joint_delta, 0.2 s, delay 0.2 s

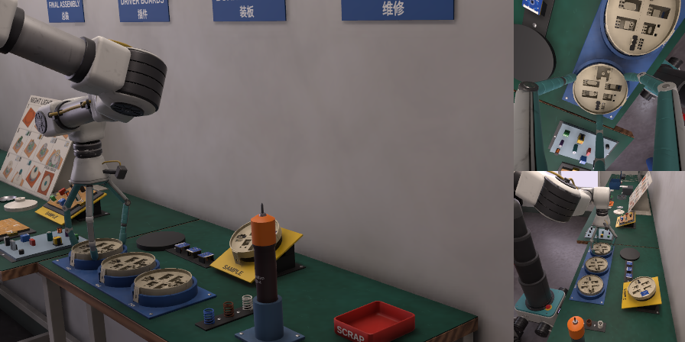R joints 65 7 -106 98 62 -77 -82, 410 135 818, 0 0 -100, -100 -1 0, 104, tips 0 -56 199, 51 30 199, -51 30 199. Torso joints 491. Camera -186 -1420 1344, 54 81 -23, 83 -56 -6

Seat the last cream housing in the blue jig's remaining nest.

R499500499499498501500508t500495500i504502500m496502500
